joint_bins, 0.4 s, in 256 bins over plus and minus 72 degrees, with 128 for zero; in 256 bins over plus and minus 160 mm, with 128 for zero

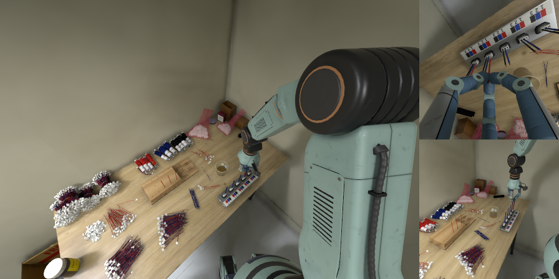R joints -4 26 119 -11 27 -54, 417 11 151, 3 -8 -100, 38 92 -6, 0, tips 0 -9 146, 5 4 145, -5 3 146. Torso joints 288. Base. Camera 49 206 796, 65 -3 -76, -5 -100 0

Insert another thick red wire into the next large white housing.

128 130 128 128 126 128 0 128 128 128 128 128 128 128 128 128 128 128 128 128
